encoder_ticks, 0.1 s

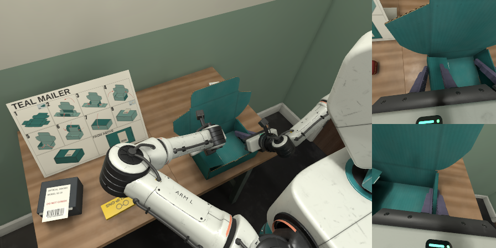R joints 81 28 -121 118 13 -79 115, 504 -102 26, 77 2 -64, 2 -100 0, 8. L joints 105 36 -122 119 58 -54 99, 490 114 86, 46 -14 -88, 0 -99 16, 39. Torso joints 362. Base. Camera 44 429 890, 54 -31 -78, -45 -89 4
2966,2368,671,3389,2191,1152,3352,8,3245,2462,655,3407,2706,1432,3169,39,362,0,0,2048

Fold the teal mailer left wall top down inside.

2964,2363,672,3385,2197,1152,3351,0,3240,2453,653,3399,2709,1429,3170,42,362,0,0,2048
